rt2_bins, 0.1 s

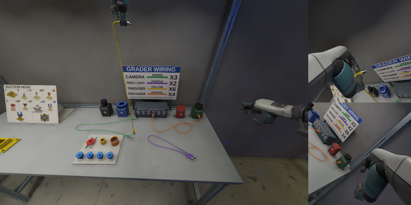R 628 -502 1101, 41 -1 -91, 81 46 36, 16, tips 24 32 133, 25 84 135, 8 54 92. L 666 144 1508, 26 19 -95, -87 -38 -31, 0, tips 25 -43 133, 27 -71 135, 9 -55 79. Base. Camera 188 2 1491, 82 3 -57, 4 -100 0

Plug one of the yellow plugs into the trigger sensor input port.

0 128 128 128 128 128 128 219 128 128 128 128 128 128 128 128 128 134 113 113 115 126 132 255 128 128 128 128 128 128 128 128 128 128 128 128
